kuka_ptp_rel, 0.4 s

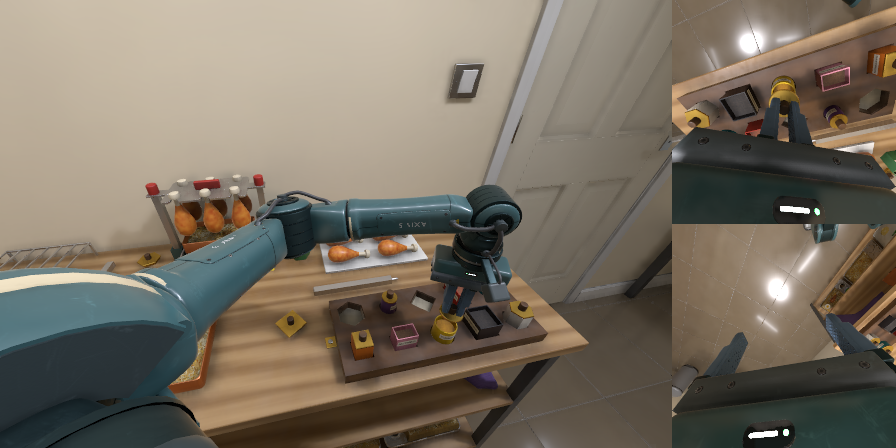R joints 143 81 -111 112 -70 116 -146, 330 -399 330, 0 0 -100, 0 100 0, 110. L joints 75 18 -75 84 -105 99 -101, 491 50 116, -1 0 -100, -27 96 0, 13. Torso joints 338. Base. Head 34 34. Camera 102 50 524, 68 47 -57, 56 -83 0

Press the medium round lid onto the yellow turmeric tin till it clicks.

R: PTP_REL {A1 -0.03, A2 -0.04, A3 -0.02, A4 -0.05, A5 -0.01, A6 -0.03, A7 -0.02}
L: PTP_REL {A1 -1.08, A2 0.04, A3 -0.83, A4 -0.58, A5 -1.21, A6 -1.65, A7 -0.60}
L: GRIP(0.0)
